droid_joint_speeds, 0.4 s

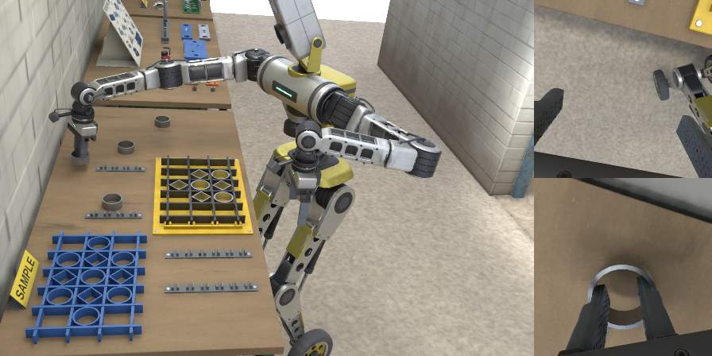R joints 80 28 -76 33 -103 81 4, 632 -346 45, 12 0 -99, 1 -100 1, 28. L joints 116 85 -106 125 -82 97 11, 325 345 151, 0 0 -100, -49 -87 0, 110. Torso joints 403. Base. Camera 1223 1248 975, -56 -65 -51, -79 61 10

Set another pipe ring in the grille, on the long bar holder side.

[0.08, 0.24, 0.00, 0.85, 0.00, 0.26, 0.59, 0.72, 0.00, 0.00, 0.00, 0.00, 0.00, 0.00, 0.00, 0.00, 0.000, 0.000, 0.000, 0.000]
